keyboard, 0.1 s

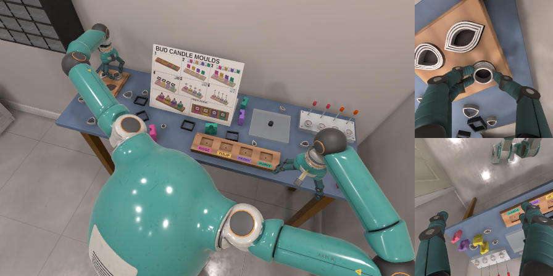R 307 718 316, 0 100 0, -77 0 64, 126, tips 0 -75 146, 12 74 147, -12 74 147. L -453 885 990, 1 100 0, 69 -1 72, 33, tips 0 25 145, 12 -24 146, -12 -25 147. Base. Camera 929, 2 83 56, 100 -3 0

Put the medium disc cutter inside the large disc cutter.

L> r7 z10 thumb 0 1 0 index 0 -1 0 middle 0 -1 0
